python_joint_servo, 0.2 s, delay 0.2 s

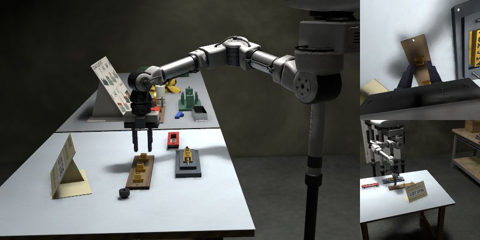R joints 81 103 -102 94 -78 77 123, 683 -315 61, 1 0 -100, -92 39 -1, 35. Torso joints 605. Base. Camera 1022 1054 506, -32 -92 -24, -94 33 -3
arm.servo_j([1.417, 1.791, -1.784, 1.643, -1.365, 1.340, 2.149])
arm.gripper.move(0.035)
torso.move(0.605)
base.move(0.000, 0.000, 0.000)

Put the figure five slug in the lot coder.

arm.servo_j([1.420, 1.782, -1.794, 1.647, -1.376, 1.329, 2.150])
